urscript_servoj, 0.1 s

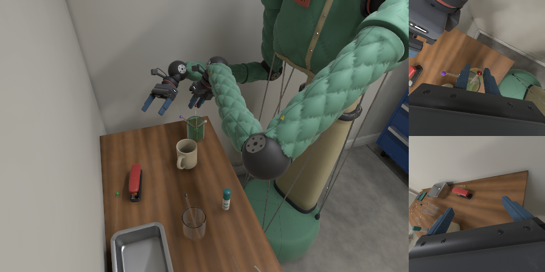R joints -20 7 16 124 51 -53 161, 583 -331 110, 82 37 -43, 22 -91 -35, 110. L joints 61 5 -107 116 31 -80 -153, 417 -270 105, 31 -30 -90, -95 -1 -32, 30. Torso joints 943. Camera 936 561 852, -41 -60 -69, -83 56 1
servoj([-0.3408, 0.1207, 0.2760, 2.1655, 0.8867, -0.9234, 2.8140]) # right
rq_move(0) # right
servoj([1.0635, 0.0916, -1.8598, 2.0276, 0.5374, -1.3887, -2.6783]) # left
rq_move(185) # left
set_torso([0.943])

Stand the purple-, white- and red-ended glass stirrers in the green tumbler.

servoj([1.0659, 0.0914, -1.8588, 2.0343, 0.5393, -1.3944, -2.6759]) # left
